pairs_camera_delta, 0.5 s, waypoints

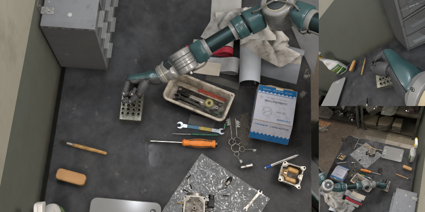R -97 0 1584, -39 92 7, -89 -39 22, 0, tips 17 65 110, 22 46 63, 5 41 64, -10 38 58, -21 38 54. Camera 1602, -2 -32 -95

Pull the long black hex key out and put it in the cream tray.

position x=-1 y=-11 z=-31 rotation rx=+0.0 ry=-0.3 rz=+0.1 thumb thumb_x=+4 thumb_y=+20 thumb_z=-16 index index_x=-1 index_y=-4 index_z=+1 middle middle_x=+0 middle_y=+0 middle_z=+0 ring ring_x=+0 ring_y=+0 ring_z=+0 little little_x=+0 little_y=+0 little_z=+0
